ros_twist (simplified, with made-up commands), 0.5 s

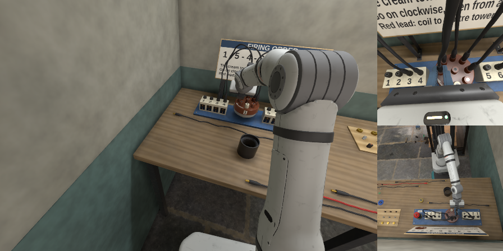R 764 57 141, 67 -8 -74, -12 -99 0, 13. Base. Camera 2 167 599, 72 15 -68, 21 -98 0

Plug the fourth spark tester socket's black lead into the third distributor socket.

twist: {linear: {x: 0.004, y: -0.001, z: -0.021}, angular: {x: 0.00, y: 0.00, z: 0.00}}
gripper: {position: 0.000}
cmd_vel: {linear: {x: 0.000, y: 0.000}, angular: {z: 0.000}}
